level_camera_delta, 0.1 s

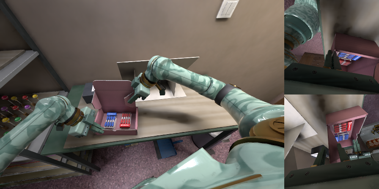R -55 385 335, -58 82 1, -1 1 -100, 36. L -192 469 207, 50 86 0, 1 0 100, 3. Base. Head -27 47. Camera 540, 0 73 68, 100 0 0

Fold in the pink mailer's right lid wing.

R500501501501501500508 L500505499499501500497 B500500500 E501500
